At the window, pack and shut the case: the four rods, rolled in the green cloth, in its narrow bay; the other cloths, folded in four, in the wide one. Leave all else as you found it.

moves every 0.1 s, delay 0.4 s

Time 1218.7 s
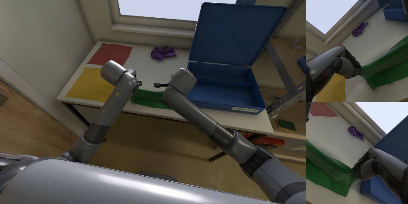C557 R527631350501600503516497599000t515538624i524551625m506554625r487548621e583610262 L476630360500600504484504401000t515463624i524449625m506450625r487452621e433621263 E510556

hold
hold
hold
hold
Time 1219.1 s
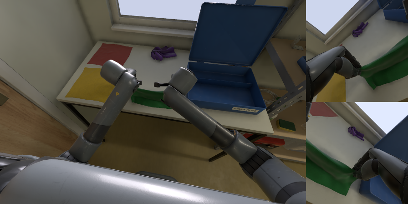C557 R527630350501600503516497599000t515538624i524551625m506554625r487548621e583610262 L476629360500600504484504401000t515463624i524449625m506450625r487452621e433621263 E510556

hold
hold
R500496500 L500496500
R500493500501500500500 L500493500
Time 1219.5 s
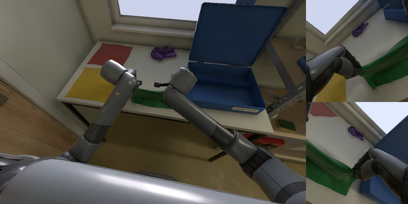C557 R527630350501600503516497599000t515538624i524551625m506554625r487548621e583610262 L476629360500600504484504401000t515463624i524449625m506450625r487452621e433621263 E510556

R500489500 L500489500
R500487499 L500486500501499500500
R500484499501500500500e502495506 L500484500
R500482500 L500482500501500499500
